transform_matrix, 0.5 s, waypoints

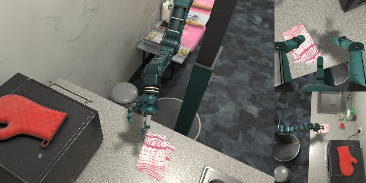R 13 605 1046, 10 44 -90, 63 -72 -29, 72, tips 0 -51 153, 35 20 153, -36 21 153. Camera -203 1060 1872, 29 -57 -77, -88 -48 2
matrix: 0.773 0.627 0.096 0.013 0.534 -0.725 0.436 0.605 0.343 -0.285 -0.895 1.046; gripper: 0.072; thumb: 0.000 -0.051 0.153; index: 0.035 0.020 0.153; middle: -0.036 0.021 0.153

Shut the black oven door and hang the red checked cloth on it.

matrix: 0.847 0.531 0.035 -0.053 0.522 -0.842 0.137 0.566 0.102 -0.098 -0.990 0.988; gripper: 0.036; thumb: 0.000 -0.027 0.152; index: 0.020 0.012 0.152; middle: -0.020 0.012 0.152
